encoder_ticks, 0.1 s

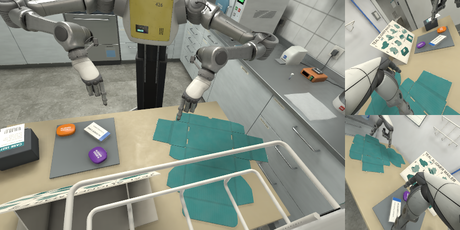R joints 57 70 -59 133 60 -58 39, 566 -178 182, 0 0 -100, 76 65 0, 74, tips 9 -10 133, 17 112 134, 7 47 81, -10 43 71. L joints 55 68 -56 127 59 -60 40, 603 193 173, 0 0 -100, -82 57 0, 74, tips 9 10 133, 17 -112 134, 7 -47 80, -11 -43 71. Torso joints 808. Base. Camera 1136 68 686, -69 9 -72, 0 99 12
2695,2848,1377,3560,2731,1383,2497,74,9,-10,133,17,112,134,7,47,81,-10,43,71,2670,2817,1406,3490,2715,1361,2504,74,9,10,133,17,-112,134,7,-47,80,-11,-43,71,808,0,0,2048

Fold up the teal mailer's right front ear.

2695,2847,1376,3558,2731,1383,2496,74,9,-10,133,17,112,134,6,47,81,-10,44,71,2669,2816,1406,3489,2715,1362,2503,74,9,10,133,17,-113,135,6,-47,80,-10,-42,72,808,-5,61,2031
